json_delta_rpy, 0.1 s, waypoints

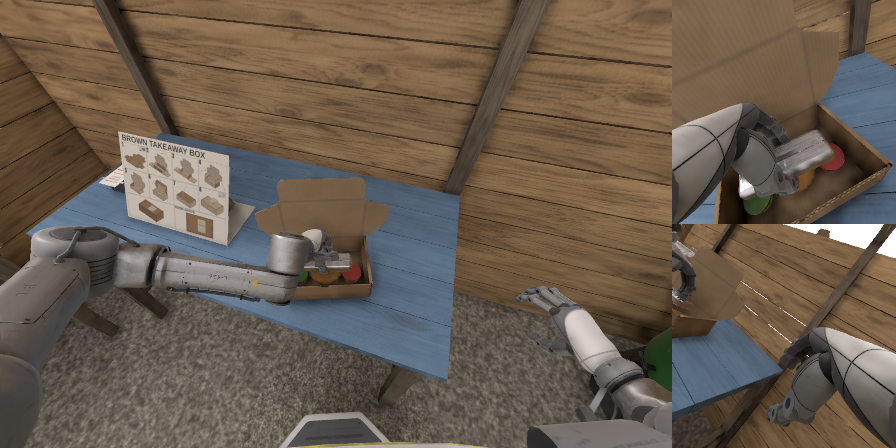R 344 -437 171, 56 8 -82, 82 12 57, 67, tips 12 9 134, 25 92 136, 6 93 136, -11 93 131. L 557 1 105, -2 -25 -97, -100 7 1, 50, tips 13 -17 134, 25 -83 135, 7 -84 135, -12 -84 131. Base. Camera 132 -6 763, 64 -3 -76, -5 -100 0

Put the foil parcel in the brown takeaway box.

{"right": {"position": {"x": 0.0, "y": 0.7, "z": 0.2}, "thumb": {"thumb_x": 0.2, "thumb_y": -0.9, "thumb_z": 0.0}, "index": {"index_x": 0.0, "index_y": 0.2, "index_z": 0.0}, "middle": {"middle_x": 0.0, "middle_y": 0.1, "middle_z": 0.0}, "ring": {"ring_x": 0.0, "ring_y": 0.1, "ring_z": 0.0}}, "left": {"position": {"x": 3.3, "y": 1.0, "z": -27.0}, "rotation": {"roll": -0.1, "pitch": -0.3, "yaw": -1.1}, "grip": 0.35, "thumb": {"thumb_x": 3.0, "thumb_y": -8.6, "thumb_z": -0.4}, "index": {"index_x": -0.2, "index_y": 2.9, "index_z": -0.6}, "middle": {"middle_x": -0.1, "middle_y": 3.2, "middle_z": -0.7}, "ring": {"ring_x": -0.2, "ring_y": 2.1, "ring_z": -0.6}}, "base": {"forward": -0.1, "left": -0.1, "turn_left": 0.0}}
